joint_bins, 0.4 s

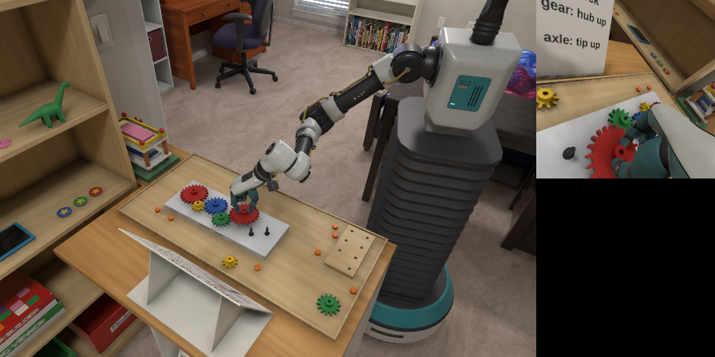R joints 6 49 94 12 -86 77, 417 -588 76, 3 -1 -100, 27 -96 2, 9, tips 16 28 124, 16 60 126, 6 45 63, -10 43 56, -22 42 51. Torso joints 330. Base. Camera 1167 -302 886, -73 -20 -65, -27 96 1

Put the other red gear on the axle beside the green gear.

127 129 128 129 130 130 0 128 128 128 128 128 128 128 128 128 128 128 128 128 128 128 128 128 128 128
